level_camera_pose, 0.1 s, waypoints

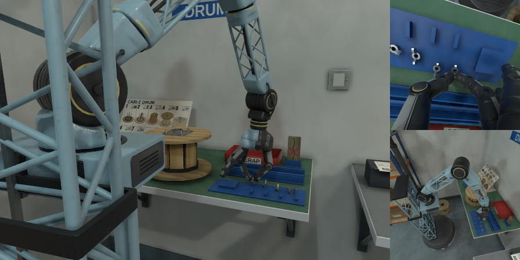R 209 369 988, -7 100 2, -97 -7 23, 0, tips 0 -13 176, 30 107 171, 0 9 178, -30 108 169. Base. Camera 1231, 0 20 98, 100 1 0
R552592497493600502403493523000t500500500i500500500m500500500r500500500 B500500500

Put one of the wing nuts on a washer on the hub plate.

R552582497493600501403493524000t500511495i500495502m500483492r500492505
